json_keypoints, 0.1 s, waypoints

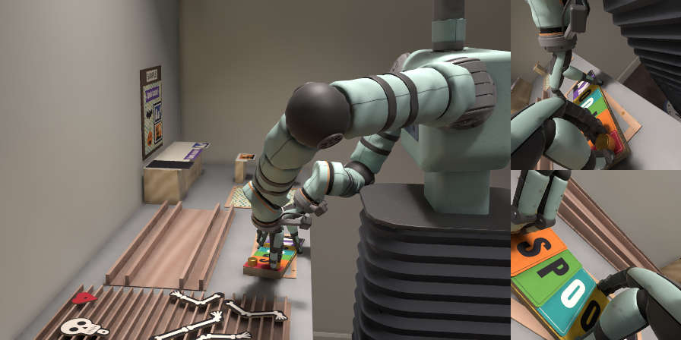R 358 -21 8, 2 0 -100, 99 -16 2, 81, tips 13 -7 104, 18 86 105, 3 86 105. L 364 118 32, 1 1 -100, 3 100 1, 15, tips 13 -25 104, 20 -53 106, 6 -52 105. Base. Camera 317 1201 505, 8 -97 -25, -100 -9 2
{"right": {"points": [355.1, -21.7, 128.3, 308.0, -13.4, 7.2, 407.2, -29.6, 9.3], "thumb": [12.5, -7.4, 104.1], "index": [18.0, 86.2, 105.2], "middle": [3.5, 85.8, 105.3]}, "left": {"points": [363.3, 117.0, 152.1, 364.8, 135.2, 32.2, 363.8, 100.1, 32.0], "thumb": [12.9, -25.0, 104.1], "index": [20.2, -53.1, 105.5], "middle": [5.7, -52.3, 104.9]}, "base": [0.0, 0.0, 0.000]}

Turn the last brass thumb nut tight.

{"right": {"points": [355.6, -20.4, 126.6, 315.8, -14.2, 5.7, 400.0, -28.2, 7.5], "thumb": [11.0, 8.7, 107.2], "index": [18.4, 71.5, 108.1], "middle": [3.7, 83.5, 105.7]}, "left": {"points": [363.1, 117.2, 152.1, 366.8, 127.5, 32.2, 360.3, 107.3, 32.1], "thumb": [12.9, -29.4, 103.1], "index": [19.4, -48.8, 104.3], "middle": [5.6, -50.9, 104.3]}}
